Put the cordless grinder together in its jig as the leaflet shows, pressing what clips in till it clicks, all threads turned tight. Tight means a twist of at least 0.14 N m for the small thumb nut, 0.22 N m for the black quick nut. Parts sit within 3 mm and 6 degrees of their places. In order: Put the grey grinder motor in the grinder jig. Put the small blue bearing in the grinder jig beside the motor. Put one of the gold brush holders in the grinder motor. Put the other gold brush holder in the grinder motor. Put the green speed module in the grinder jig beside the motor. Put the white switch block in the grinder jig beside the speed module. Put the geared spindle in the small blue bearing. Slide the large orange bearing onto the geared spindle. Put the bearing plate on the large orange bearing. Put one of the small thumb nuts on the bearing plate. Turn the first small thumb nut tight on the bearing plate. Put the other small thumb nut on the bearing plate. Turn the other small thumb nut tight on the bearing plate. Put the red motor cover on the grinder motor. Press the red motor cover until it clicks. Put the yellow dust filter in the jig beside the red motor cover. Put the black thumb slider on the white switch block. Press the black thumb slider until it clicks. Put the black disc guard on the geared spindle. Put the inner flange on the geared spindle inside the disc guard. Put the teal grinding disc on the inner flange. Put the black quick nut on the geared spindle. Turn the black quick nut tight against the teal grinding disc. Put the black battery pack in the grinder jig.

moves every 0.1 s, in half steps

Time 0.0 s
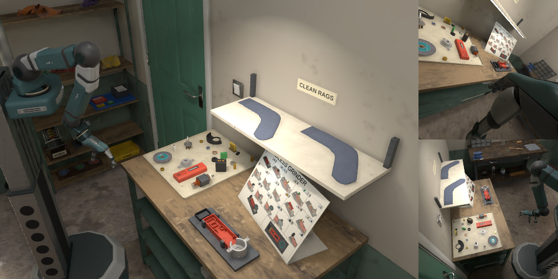C532 R369741580500600500593500464096t515488623i521606624m504606625e380610572

hold
R503498499500498500500
R505494499497496501500
R516486496493490500500
R527474493487482499500
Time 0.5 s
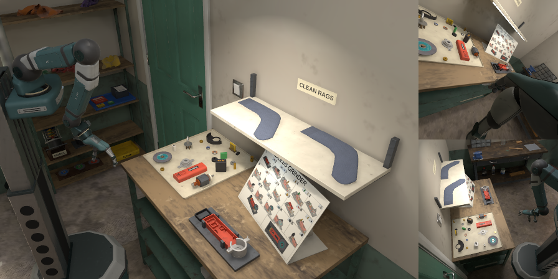C532 R371739579500600497595499469096t515488623i521606624m504606625e379608572

R538464491482474499500
R546460490478470498500
R548458490477468500500
R551456489475468499500
R550454486475470499500
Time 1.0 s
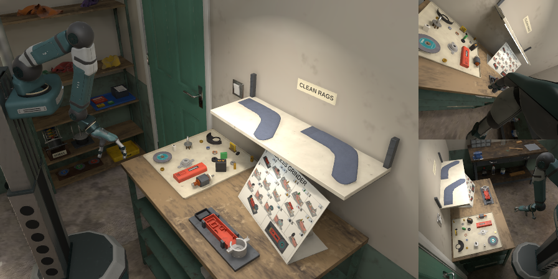C532 R383728576504597477600494496096t515488623i521606624m504606625e375594577

R550454486475470499500
R549456488473470498500
R551456489473470498500
R551456489473472498500
R552454487473472498500
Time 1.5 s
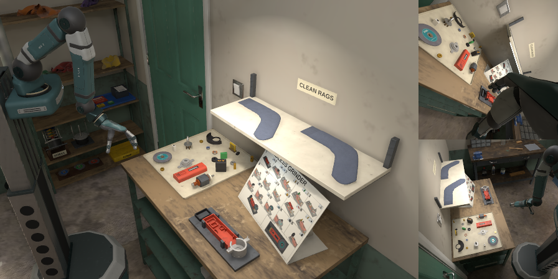C532 R396716571514589457597496523096t515488623i521606624m504606625e368582582

R548458487473474498500
R544462489475476499500
R533470492482482499500
R522480495489490498500
R511492497494496499500
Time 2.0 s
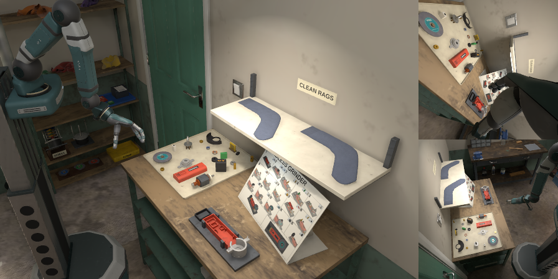C532 R405708569522581446593500538096t515488623i521606624m504606625e363575584

hold
R500500500
R500500500500500500500
hold
Rm500498500
Ri498500500m500481499
Ri496500500m500456485
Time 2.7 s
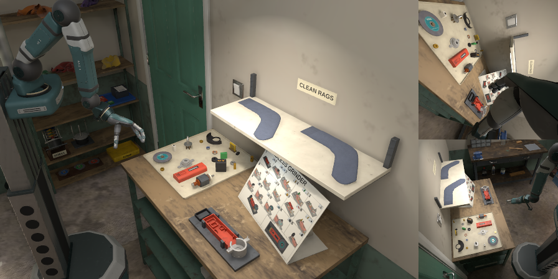C532 R405708569523581446592500539096t515488623i521606624m504601625e364575584

Ri495500500m501444462
Rm502458456
Ri498500500m502481468
Rm501496486
Rm501499493
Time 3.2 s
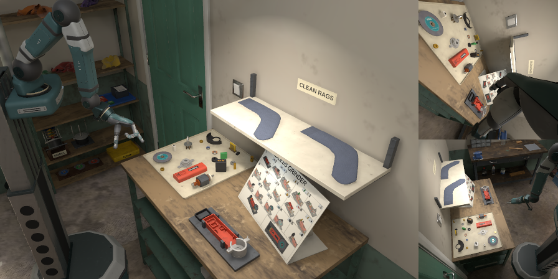C532 R405708569523581446592500538072t515488623i516605624m506544579e364575584

Rm500500495
B500500502
B500500506
B500500512
B500500518
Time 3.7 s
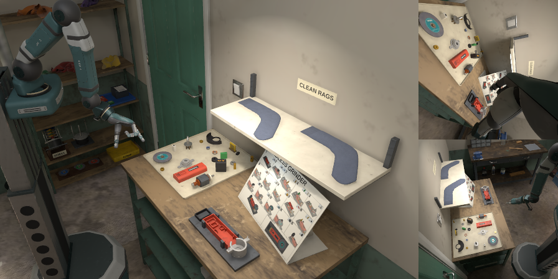C532 R406708570524581446592500540072t515488623i516605624m506544574e364575585

B500500524
R499500502 B500500530
B500500536
B500500542
B500500548
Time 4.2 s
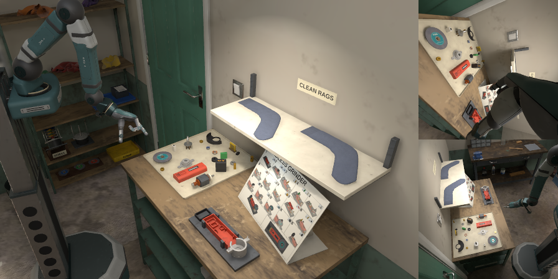C532 R408708584529581449587500550072t515488623i516605624m506544574e365575594

B500500553
B500500557
B500500561
R499500502 B500500566
B500500571
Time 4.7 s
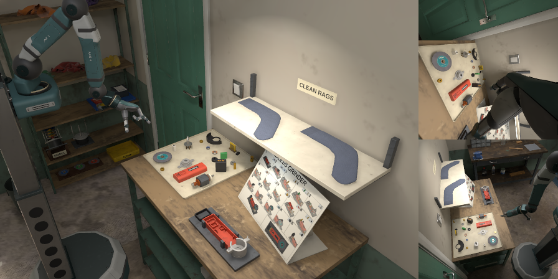C532 R408708609539581456575500567072t515488623i516605624m506544574e364575610

B500500574
B500500577
B500500581
B500500584
B500500586
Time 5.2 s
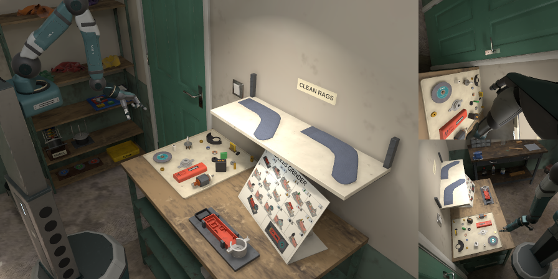C532 R400708641550581469553500585072t515488623i516605624m506544574e357575630

B500500587
B500500589
R499500502 B500500591
B500500592
B500500592
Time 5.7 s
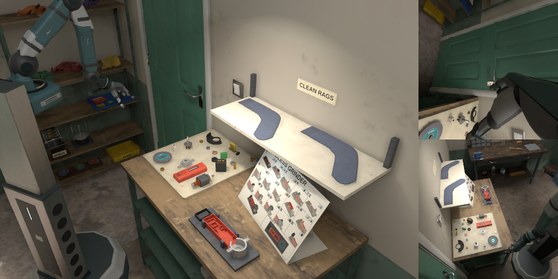C532 R381708674557581486524500597072t515488623i516605624m506544574e344575650

B500500592
B500500591
B500500591
B500500590
B500500588
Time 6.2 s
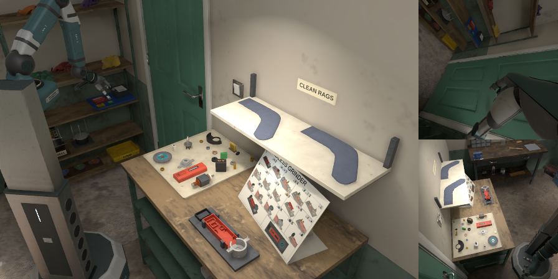C532 R351708700558581505492500600072t515488623i516605624m506544574e324575665

B500500585
B500500582
B500500580
B500500577
R500498500 B500500573
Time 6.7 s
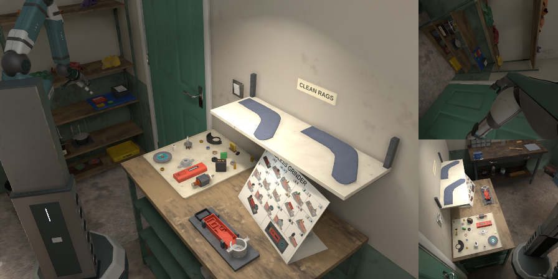C532 R319708714555581522463500593072t515488623i516605624m506544574e303575672

B500500568
B500500564
B500500560
B500500556
R500500500 B500500550
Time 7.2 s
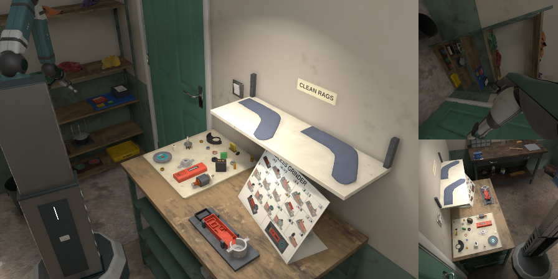C532 R293708718548581533444500583072t515488623i516605624m506544574e286575674

B500500544
B500500538
B500500533
B500500528
R500500500 B500500522
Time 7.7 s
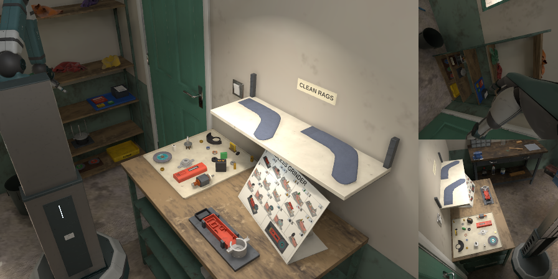C532 R278708717544581539434500575072t515488623i516605624m506544574e276575673

R502500501 B500500515
B500500509
hold
hold
hold
hold
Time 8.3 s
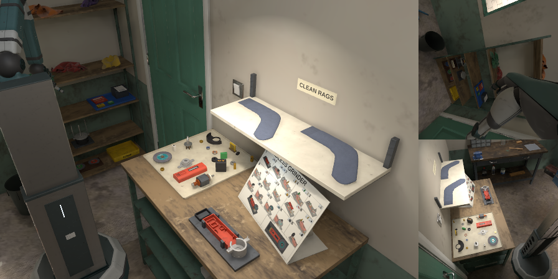C532 R273708717542581541431500572072t515488623i516605624m506544574e274575672

B497500500
B493500501
B488500501
B484500501
B479500501
